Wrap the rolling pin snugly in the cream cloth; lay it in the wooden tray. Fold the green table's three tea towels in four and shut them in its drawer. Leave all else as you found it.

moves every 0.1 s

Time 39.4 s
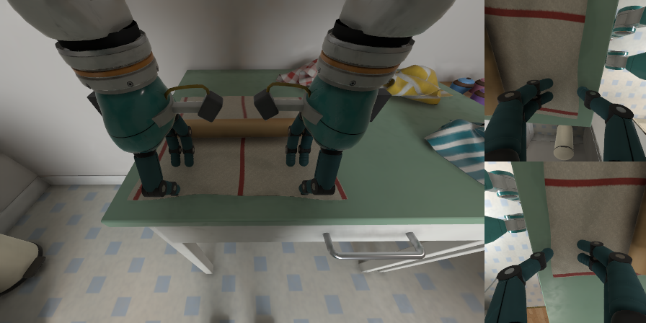C549 R523549289500600503498497600036t500473646i512526647m488527647e596473281 L474549288500600504502504400037t500527645i512474647m488474647e401478275 E500549

hold
R500499500
hold
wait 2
R500504502 L500504502
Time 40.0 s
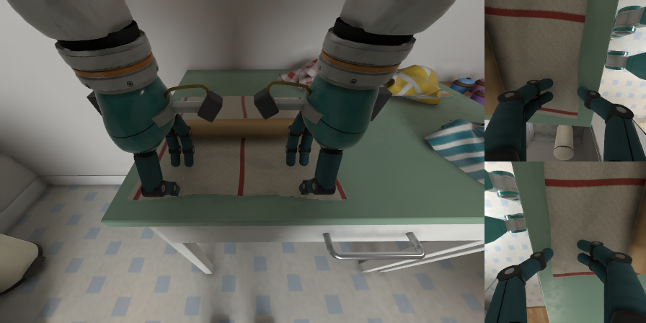C549 R523549289500600503498497600036t500473646i512526647m488527647e596473281 L474549288500600504502504400037t500527645i512474647m488474647e401478275 E500549

R500508503 L500508505
R500510504e498502501 L500510505
R500509504 L500509504
R500505503 L500506503
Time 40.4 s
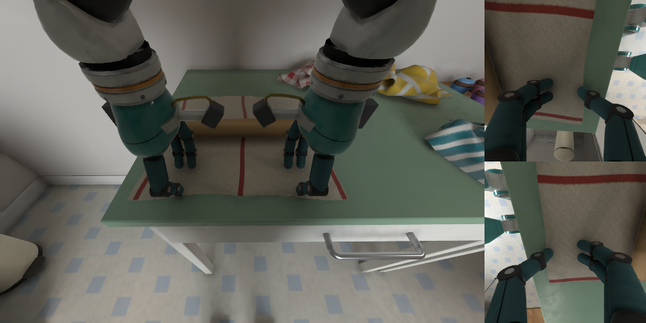C549 R523553290500600503498497600036t500473646i512526647m488527647e595474281 L474553290500600503502503400037t500527645i512474647m488474647e402480275 E500549

hold
R500500500
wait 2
R500501500 L500501500
R500502500 L500502500
